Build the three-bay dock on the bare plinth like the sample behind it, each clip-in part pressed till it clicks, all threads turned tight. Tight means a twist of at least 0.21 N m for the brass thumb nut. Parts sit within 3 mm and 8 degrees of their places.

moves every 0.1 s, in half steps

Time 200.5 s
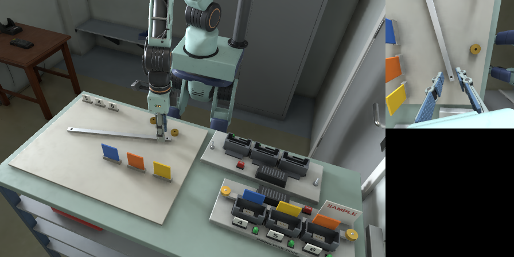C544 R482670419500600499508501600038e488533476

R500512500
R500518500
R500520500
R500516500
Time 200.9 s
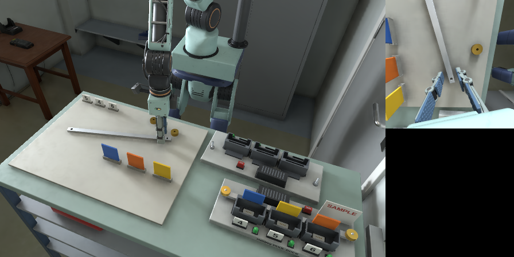C544 R482674419500600499508501600038e487535474

R500510500
hold
hold
R499500499501500501462
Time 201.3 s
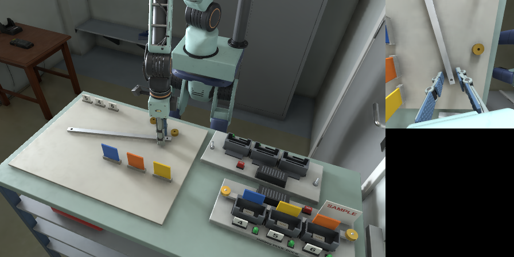C544 R482675419500600499508501600038e487535473

hold
R500500500500500500500
hold
hold
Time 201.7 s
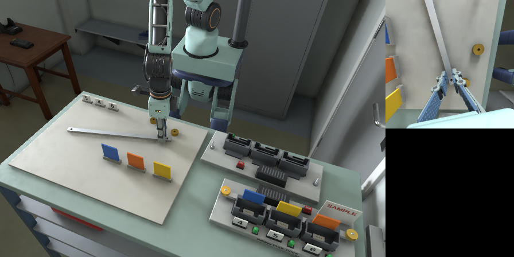C544 R482675419500600499508501600016e487535473

hold
R500500500
hold
hold
R500486500
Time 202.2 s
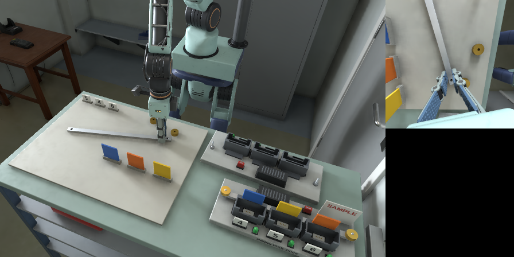C544 R482675419500600499508501600015e487535473

R501468499
R504440499
R514422495
R537420485500502503500
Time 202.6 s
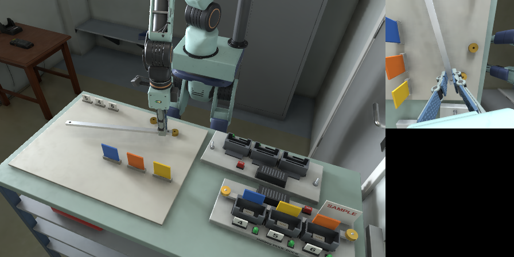C544 R484664418500600499508501600015e490530480

R563434474501502501500
R583452467501504501500
R592468464500506500500
R595484464500506500500
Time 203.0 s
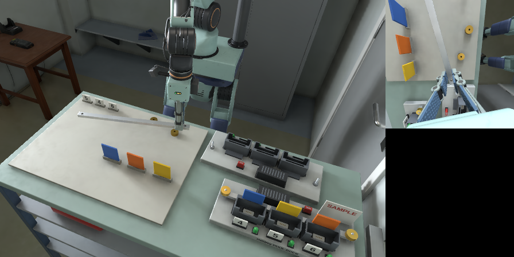C544 R500652412500600500512501599015e498528481

R598492461500506500500
R601496462500508500500
R599500463499508501500
R596500463499508501500
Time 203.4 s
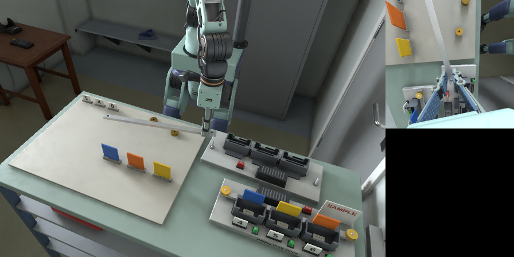C544 R522651404500600500518500598015e505530474

R598500461499510499500
R598500461499510499500
R599500463500508500500
R599498463499508501500
